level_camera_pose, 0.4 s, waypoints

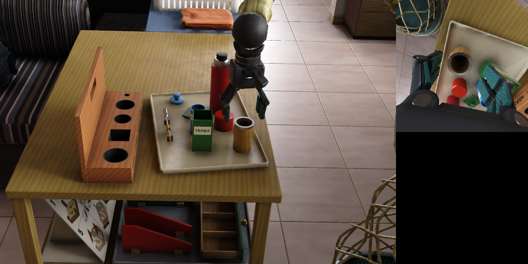R 140 713 1160, 0 100 0, -99 0 -16, 82. Camera 838, 2 56 83, 100 -3 0
R535678540500600500401500484082

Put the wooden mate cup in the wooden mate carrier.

R537690540
